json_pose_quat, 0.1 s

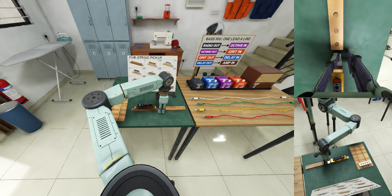R 688 -188 14, 0 0 -100, -99 15 0, 27. Base. Camera 238 -13 548, 73 -12 -67, -16 -99 0
{"arm": {"position": [0.688, -0.188, 0.014], "rotation": [0.002, 0.654, -0.757, -0.002], "gripper": 0.027}, "base": [0.000, 0.000, 0.000]}

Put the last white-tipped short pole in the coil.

{"arm": {"gripper": 0.008}}
